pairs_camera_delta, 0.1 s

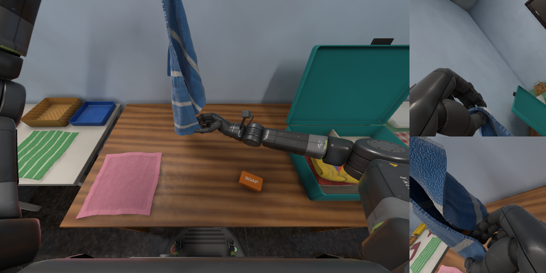R -32 -42 557, -96 27 1, -21 -77 61, 29, tips 15 26 124, 21 70 125, 4 70 125, -13 67 122, -28 69 109. L -80 -345 268, 78 27 57, -60 57 55, 0, tips 16 -42 123, 21 -56 125, 4 -53 123, -13 -51 122, -28 -53 109. Base. Head 0 48. Camera 588, 0 -62 -78

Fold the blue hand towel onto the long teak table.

R: position x=+0 y=-1 z=+1 grip=-5 thumb thumb_x=+0 thumb_y=+5 thumb_z=-1 index index_x=+0 index_y=-4 index_z=+0 middle middle_x=+0 middle_y=-2 middle_z=+0 ring ring_x=+0 ring_y=-3 ring_z=+0 little little_x=+0 little_y=-3 little_z=+0 | L: position x=+0 y=+0 z=+0 rotation rx=+0.0 ry=-0.1 rz=+0.0 thumb thumb_x=+0 thumb_y=-10 thumb_z=-4 index index_x=+0 index_y=+8 index_z=-3 middle middle_x=+0 middle_y=+1 middle_z=+0 ring ring_x=+0 ring_y=+0 ring_z=+0 little little_x=+0 little_y=+0 little_z=+0 | base forward=+0 left=+0 turn_left=+0.0
